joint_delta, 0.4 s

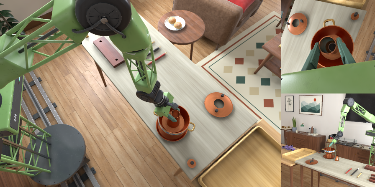R joints 6 58 115 -150 32 -4, 900 -149 175, 53 -32 -78, -53 -85 -2, 49. Torso joints 866. Camera 676 -482 1109, 7 47 -88, 98 -21 -3

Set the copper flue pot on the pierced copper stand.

R500502500498504503491
